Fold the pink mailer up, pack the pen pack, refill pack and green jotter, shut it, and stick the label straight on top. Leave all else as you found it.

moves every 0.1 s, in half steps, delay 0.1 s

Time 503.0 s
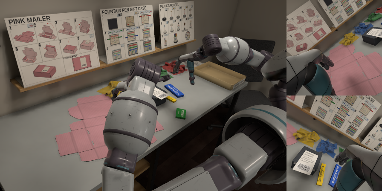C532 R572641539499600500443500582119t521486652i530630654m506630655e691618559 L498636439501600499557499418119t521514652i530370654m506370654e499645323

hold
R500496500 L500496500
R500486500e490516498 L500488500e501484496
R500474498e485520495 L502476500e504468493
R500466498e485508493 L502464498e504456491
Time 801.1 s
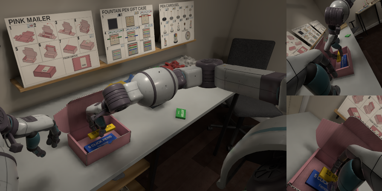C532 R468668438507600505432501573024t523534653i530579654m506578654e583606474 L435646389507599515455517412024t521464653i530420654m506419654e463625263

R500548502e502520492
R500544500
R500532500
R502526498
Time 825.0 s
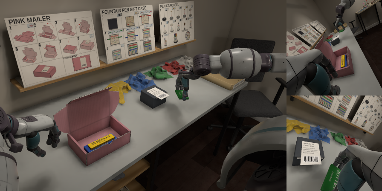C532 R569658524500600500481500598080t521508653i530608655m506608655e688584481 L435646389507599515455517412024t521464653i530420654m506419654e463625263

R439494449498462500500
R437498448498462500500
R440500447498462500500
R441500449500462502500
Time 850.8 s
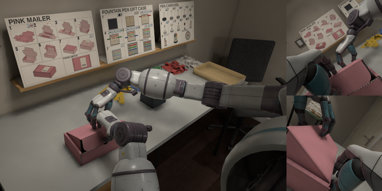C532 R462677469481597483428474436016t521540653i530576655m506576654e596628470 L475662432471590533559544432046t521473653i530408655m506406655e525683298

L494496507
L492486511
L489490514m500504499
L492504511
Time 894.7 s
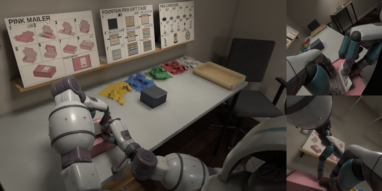C532 R476664439443553563482417553000t522545653i527560654m509555579e624686400 L467668448501600502424502435038t521471653i530413655m506413654e483649336

hold
Rt501505499i500496499
Rt500501500i500501500
Rt500499500
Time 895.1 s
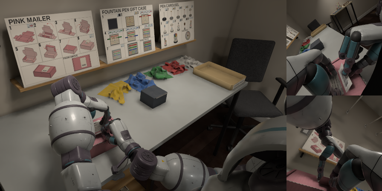C532 R476664439443553563482417553000t522544653i526560654m509555579e624686400 L467668448501600502424502435038t521471653i530413655m506413654e483649336

hold
Rt500499500i500502501
Ri499504501
Rt501496500i499508502m500500501
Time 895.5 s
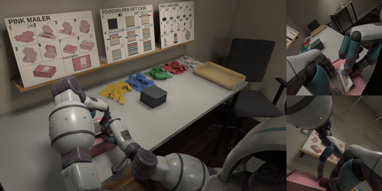C532 R476664439443553563482417553000t522543654i527560654m509555579e624686400 L467668448501600502424502435038t521471653i530413655m506413654e483649336

Rt500491499i497517501m500499506
Rt500486499i496524501m500500507
Rt500485499i497517499m500500507
Rt501488500i499507500
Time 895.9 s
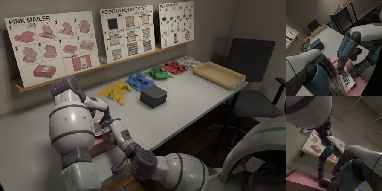C532 R476664439443553563482417553013t520533653i523578655m509555585e624686400 L467668448501600502424502435038t521471653i530413655m506413654e483649336

Rm500500503 Lt501501500
R498502500m500500503
R498500500t502493501
R498500502m500500503
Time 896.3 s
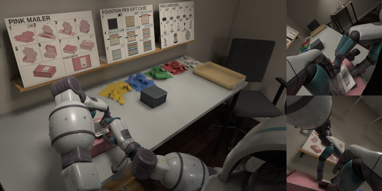C532 R476664439443553563482417553018t521529652i523581655m509555589e624686400 L467668448501600502424502435038t521471653i530413655m506413654e483649336

R498500502
R498498502t502496501m500500502
R497498504t502498501m500500502
R497496504 Lt501501501
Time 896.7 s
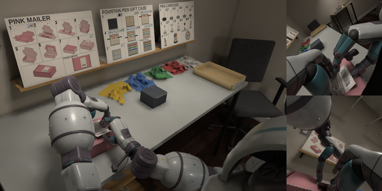C532 R476663440443553563482417553022t521525653i523581655m509555592e624686400 L467668448501600502424502435038t521471653i530413655m506413654e483649336

R495496503t502501501e494498507
R495498503t501502501
Rt501503501
hold
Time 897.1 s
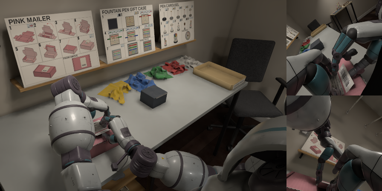C532 R476662440443553563482417553020t522527654i523581655m509555593e623686401 L467668448501600502424502435038t521471653i530413655m506413654e483649336

Rt501502500
hold
R500502500t500501500
R505502495t500501500
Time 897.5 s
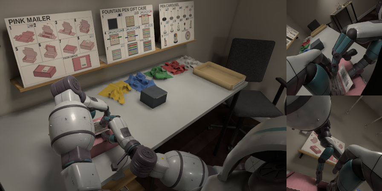C532 R476662440443553563482417553018t522530654i523581655m509555593e623686401 L467668448501600502424502435038t521471653i530413655m506413654e482649336

R506500493
Rt499502499
hold
Rt499502500
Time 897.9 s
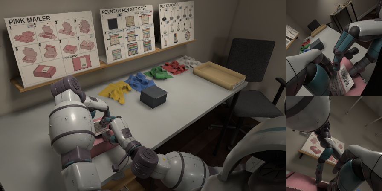C532 R476662439443553563482417553017t522531654i523581655m509555593e624686401 L467668448501600502424502435038t521471654i530413655m506413654e482649336

hold
Rt500503500 Lt501502500
R500502500t500503500
R505500495t500503500
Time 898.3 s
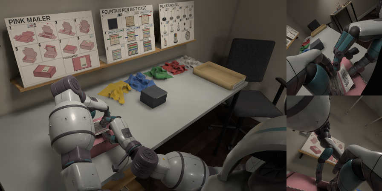C532 R476662439443553563482417553014t522533654i523581655m509555593e624686401 L467668448501600502424502435038t522471653i530413655m506413654e483649336

R511498488 Lt500501500
R516496481
R519496475
R522494472e519504490
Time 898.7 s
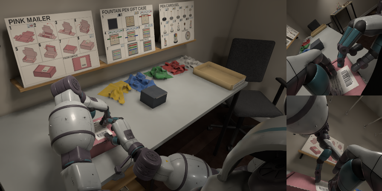C532 R479661436443553563482417553012t522535654i523581655m509555593e626687399 L467668448501600502424502435038t521471653i530413655m506413654e483649336

R522494472e519504490
R513498484e512502492
Re503500496
hold
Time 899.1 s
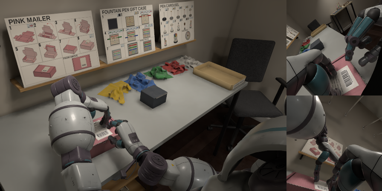C532 R483660431443553563482417553012t522536654i523581655m509555593e630687397 L467668448501600502424502435038t521471653i530413655m506413654e483649336

R498502500
R500502500 Lt500501501
hold
hold
R500504502
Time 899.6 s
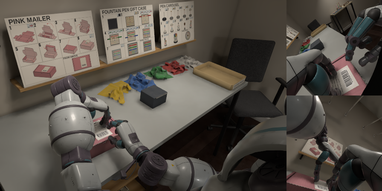C532 R484660431443553563482417553012t522536654i523581655m509555593e630687397 L467668448501600502424502435038t521471653i530413655m506413654e483649336

hold
hold
hold
R530492492506494489500t500497500i500502500 L503498496
R560482486510488480500t499494500i499506500 L508486489
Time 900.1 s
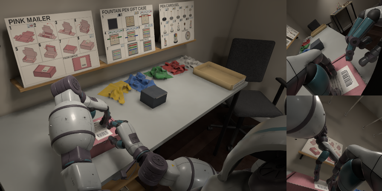C532 R484660431443553563482417553012t522536654i523581655m509555593e630687397 L467668448501600502424502435038t521471653i530413655m506413654e483649336

R577472494511486478500t500491500i499509500e580488549 L521484476e508518481
R578466508510484482500t500490500i498510500 L532492466t500499500
R571464533505486487500t500489499i499511499 L529506467
R562460554502488492500t500491499i499509499e570468574 L519514477
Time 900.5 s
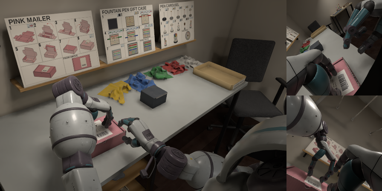C532 R499655430445556562465417544025t521527654i522590655m509555593e646685406 L472666444502600502424503435039t521472654i530413655m506413654e484652332

R556458565499490496500t500494500e566458583 L511522488
R555458569496490497500i500502500e568452584 L505524497
R557458569496490497500e571444582 L500514500
R558460567497490495500e575436583
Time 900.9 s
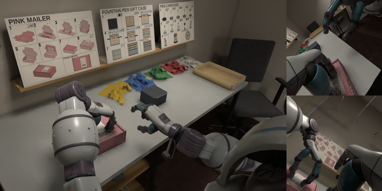C532 R511646443442559557458419541039t521518653i521598654m509555593e661677423 L474668440502600503424503435038t521472654i530413655m506413654e485655328

R553458568497490495500e575428581 Lt501500499
R550462564496490497500e572424574
R531476539e548450545 L500514500
R509492514e516482513
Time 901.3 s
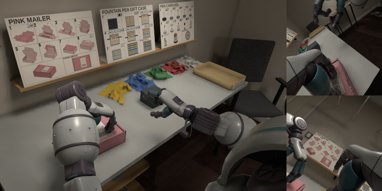C532 R523637456440561551453421539039t521517653i521598654m509555593e677661440 L474669440501600502424502435038t521472653i530413655m506413654e485655328

R498500502500500500500 Lt501499501
hold
L500508500t502502501i500497500m500497500
L500482502t502507501i500493500m500493500
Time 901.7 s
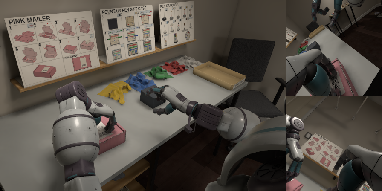C532 R525636458439562550452421539039t521517653i521598654m509555593e680658442 L474669440501600502424502435038t521471653i530413655m506413654e485655328

L498452500t502512500i500490500m500491500
L489428492503498496500t500513500i500489500m500490500
L481428482503494496500t499510500i500490500m500490500
L462442466505488495500i500494500
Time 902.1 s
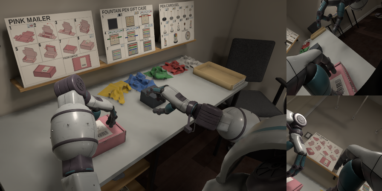C532 R525636458439562550452421539039t521517653i521598654m509555593e680658442 L473658439502600503425504434062t522484653i530401655m506401654e482651329

L445456450508482493500m500497500
L433470439509480494500
L429474436509478494500
L430476434510478492500e493510443
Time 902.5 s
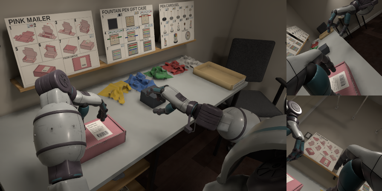C532 R525636458439562550452421539039t521517653i521598654m509555593e680658442 L461648429506599510435511425070t521487654i530397655m506397654e478651317

L432474435510478492500e497508446
L431478437509478494500e494504448
L429474436509478494500e494500448
L432478435509478494500e496502450
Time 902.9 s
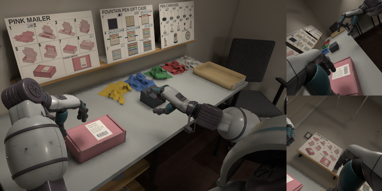C532 R525636458439562550452421539039t521517653i521598654m509555593e680658442 L446643415509598519449521416070t521487654i530397655m506397654e478653306

L429476436509478494500
L431478437508478493500
L436478442507480495500
L461486463505488497500
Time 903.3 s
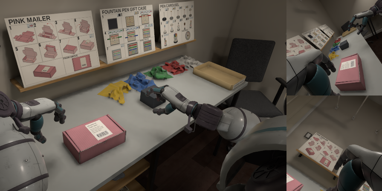C532 R525636458439562550452421539039t521517653i521598654m509555593e680659442 L433638403510596526463528411070t521487654i530397655m506397654e477652298

L488498487502496498500
hold
hold
hold
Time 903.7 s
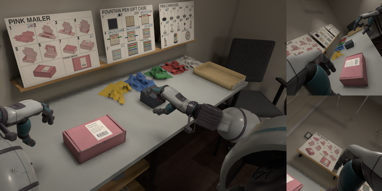C532 R525636458439562550452421539039t521517653i521598654m509555593e679659442 L428636398510595529469531410070t521487654i530397655m506397654e476652295

hold
hold
L500500500
hold
